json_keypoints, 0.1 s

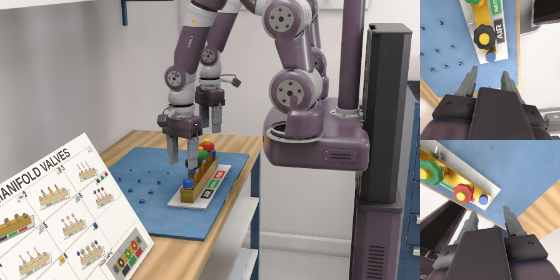R 347 -149 148, 0 0 -100, 71 -70 0, 58. L 348 145 137, 0 -1 -100, -92 40 -1, 54. Base. Camera -32 1356 590, 23 -93 -30, -97 -24 -2
{"right": {"points": [346.8, -149.0, 268.4, 319.4, -121.4, 148.4, 375.3, -176.2, 148.5]}, "left": {"points": [347.8, 145.4, 256.8, 314.2, 159.6, 136.6, 382.5, 129.9, 137.1]}, "base": [0.0, 0.0, 0.000]}

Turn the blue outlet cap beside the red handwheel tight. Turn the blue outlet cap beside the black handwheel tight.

{"right": {"points": [360.3, -185.2, 295.9, 335.7, -150.0, 175.9, 385.0, -220.2, 175.9]}, "left": {"points": [361.7, 181.1, 286.2, 319.0, 179.0, 166.3, 403.6, 183.2, 166.1]}, "base": [0.0, -0.1, 0.000]}
